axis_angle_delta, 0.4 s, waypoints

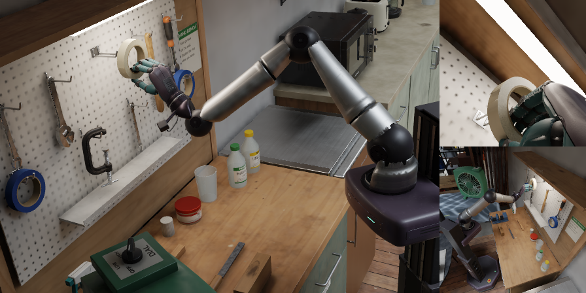R 629 -426 634, 60 -80 0, 0 0 100, 10, tips 16 33 124, 20 60 125, 4 57 125, -12 61 121, -28 56 109. Camera 785 1158 1213, -21 -86 -47, -96 28 -9

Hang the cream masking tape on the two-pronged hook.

position: 2.4 -2.0 0.6; gripper: 0.0; thumb: -0.2 2.7 -1.1; index: 0.0 -1.7 -0.7; middle: 0.1 -0.9 -0.4; ring: 0.0 -0.4 -0.2; little: 0.0 -0.1 0.0
